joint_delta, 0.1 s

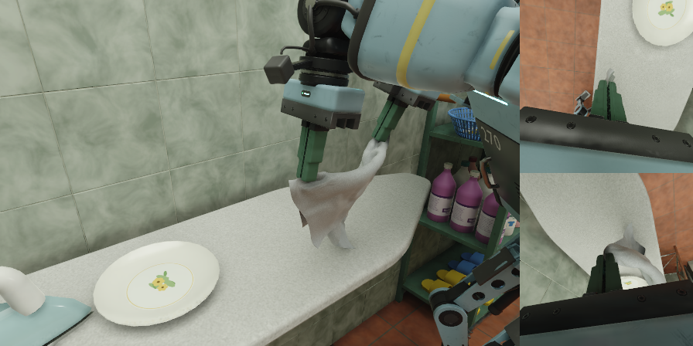R joints 138 -10 -84 91 -88 95 -111, 395 143 1098, 35 1 -94, -50 85 -18, 2. L joints 139 56 -95 97 95 -102 -101, 524 354 1103, 13 11 -98, 63 -78 0, 2. Torso joints 416. Camera 504 785 1287, 18 -90 -40, -98 -19 -3

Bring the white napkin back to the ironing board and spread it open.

R489503463504461486464498 L484458470455480541508499 T499
